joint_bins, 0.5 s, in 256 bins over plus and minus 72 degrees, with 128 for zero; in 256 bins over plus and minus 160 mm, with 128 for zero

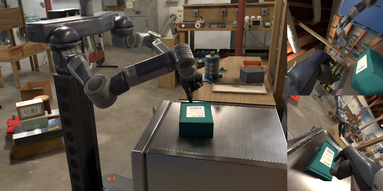R joints 23 78 -58 58 101 -91 -76, 567 -63 1021, 13 14 -98, -30 95 10, 13, tips 15 27 125, 15 67 126, 7 43 74, -10 40 66, -21 39 60. L joints 84 78 -112 116 54 13 -4, 493 159 1022, 73 -36 -58, -29 60 -75, 17, tips 15 -25 124, 15 -69 125, 6 -44 74, -10 -40 66, -21 -39 60. Torso joints 561. Base. Camera 940 -1057 1438, -48 80 -36, 87 49 -5

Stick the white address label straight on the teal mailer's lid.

134 131 133 124 132 121 125 32 128 128 128 128 128 128 128 128 128 128 128 128 128 128 128 128 128 128 128 128 128 128 44 128 128 128 128 128 128 128 128 128 128 128 128 128 128 128 128 128 128 128
